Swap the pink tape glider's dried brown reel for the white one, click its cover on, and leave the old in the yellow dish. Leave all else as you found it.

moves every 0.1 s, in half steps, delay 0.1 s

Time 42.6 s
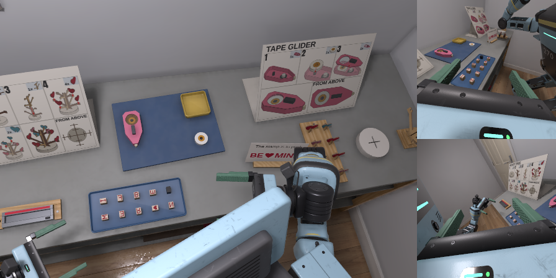C566 R529682295400510502506536593110e609736337 L446737276582520554552515416110e424777193

hold
R502494499 L500494500e497488492
R502478499e510476497 L502478499e489464483
R500462497e513460494 L500460497e487446477
R500454497e512454493 L499454498e488438481
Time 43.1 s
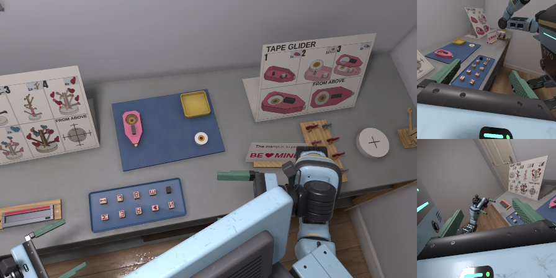C566 R529679295400510502506536593110e610734337 L446734276582520554552515416110e423774191

R500456500e512458493 L498456501e492440483
R500468503e512470493 L500468503e496450485
R498486504e509486495 Le497470487
hold
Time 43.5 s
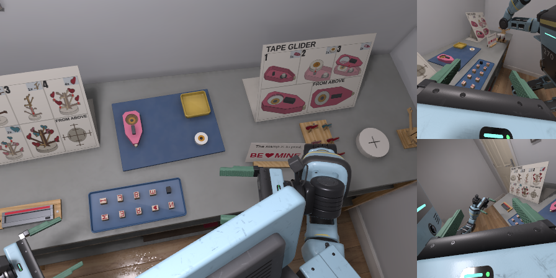C566 R529671295400510502506536593110e612725335 L446726276582520554552515416110e421761188

hold
hold
hold
hold
B501497495
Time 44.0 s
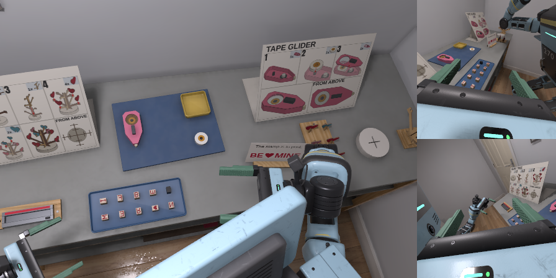C566 R529671295400510502506536593110e613724335 L446726276582520554552515416110e421760187

B504491485
B508483472
B511476461
B513470452
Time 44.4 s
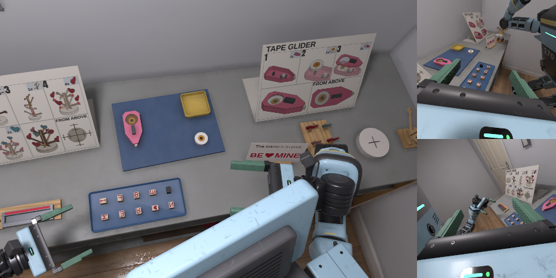C566 R537671300401510508511536593110e621724336 L453726287585520549547515413110e422760196

B514467448
B515467446
B514469448
B513472454
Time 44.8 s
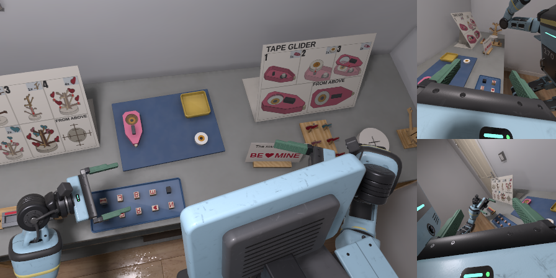C566 R563671315403510524526536590110e649724336 L477726315591520535532515407110e432760228

B510477462
B507483473
B504491485
hold
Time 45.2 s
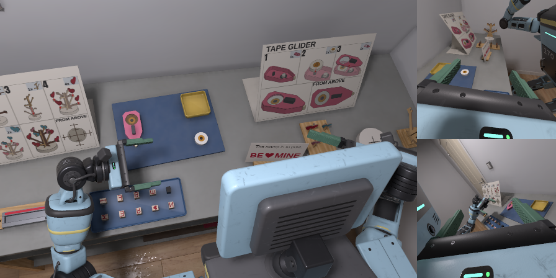C566 R580671322406510533535536587110e671724334 L495726330595520525523515404110e442760252

hold
hold
hold
hold
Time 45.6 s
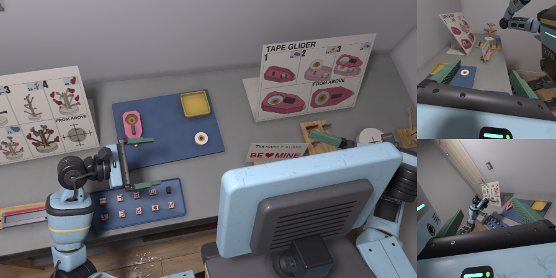C566 R580671321406510534535536587110e672724333 L495726330595520525523515404110e443760253

hold
hold
L499500506496492501500
L497500512488484501495
L495500519481476502500
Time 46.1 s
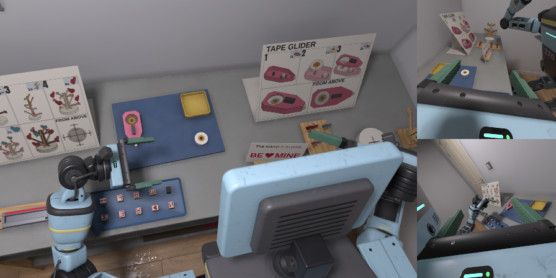C566 R580671322406510534535536587110e672724333 L495726331594521527525514404110e443760253

L494500525477468503496
L492502529475462504500
L492504532475460504496
L490506533474458503500
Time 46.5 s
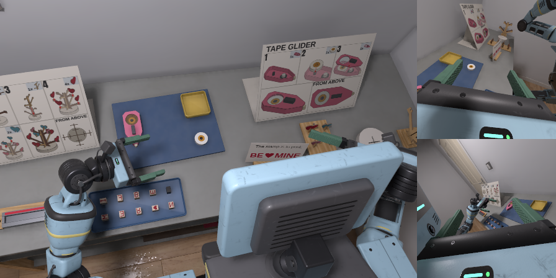C566 R580671322406510534535536587110e672724333 L494726336585529543545499411101e439755249

L488508533474458503495
L486510534475458504500
L486514534477458506495
L484518535478456507500
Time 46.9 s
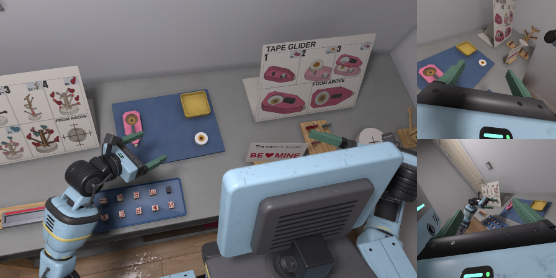C566 R580671322406510534535536587110e672724333 L491728343568541561570485431092e435747248

L482520535479456506497
L478524537479456506500
L478532540481456508500
L477538541485454510500
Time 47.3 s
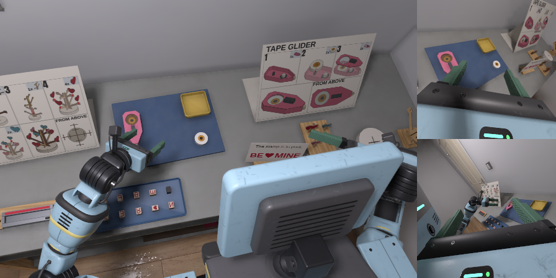C566 R580671322406510534535536587110e672724333 L488732351544554571589480460084e434743252

L473544544486454511500
L471552548488454514500
L468562550492456516500
L467570552498458520500
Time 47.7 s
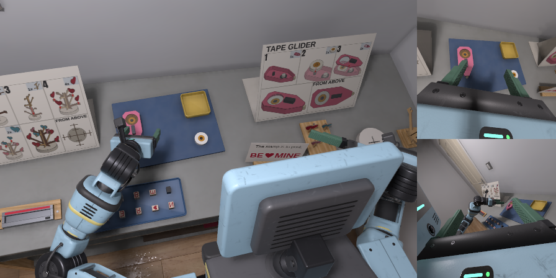C566 R580671322406510534535536587110e672724333 L482742361514565575599485494084e438744263

L466576550500462520500
L476578537502474516500
L486574521503486510500
L493560508
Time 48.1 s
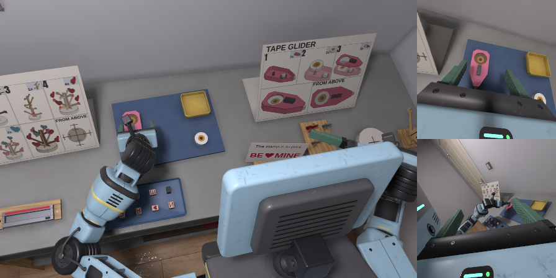C566 R580671322406510534535536587110e672724333 L476757371486565575598498520084e445751269

L498542501500498503500
L499522498
hold
L500500500
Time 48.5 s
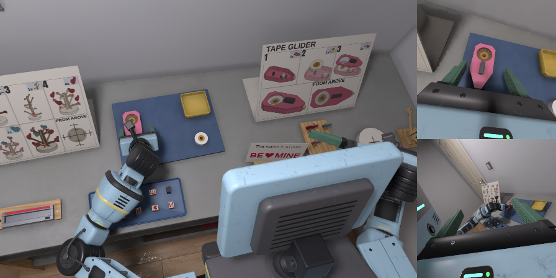C566 R580671322406510534535536587110e672724333 L475767372482564574597500523084e446755268

hold
L500502500
L493512498500502500500
L486522498
L488526497500502500500
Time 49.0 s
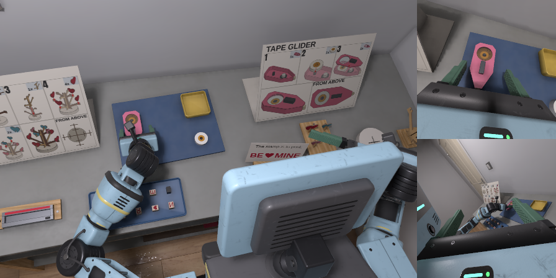C566 R580671322406510534535536587110e672724333 L474768372483564575597500523084e446755267

L494528499
L499528498
L502526499
L500514500
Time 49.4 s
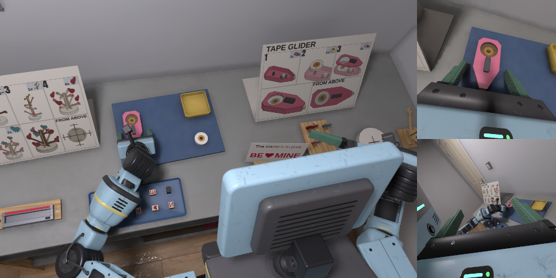C566 R580671322406510534535536587110e672724333 L473774372483564575598500522084e446757265

hold
hold
L500500500500500500460
L500500500500500500460
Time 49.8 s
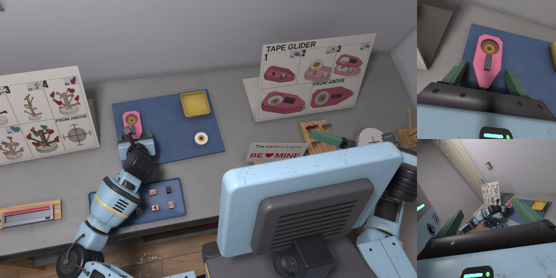C566 R580671322406510534535536587110e672724333 L473776372483564575598500522084e446758264

L500500500500500500460
L500500500500500500460
L500500500500500500490
L500500500500500500490
L500500500500500500490
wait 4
R486510508502496496494 L500486500
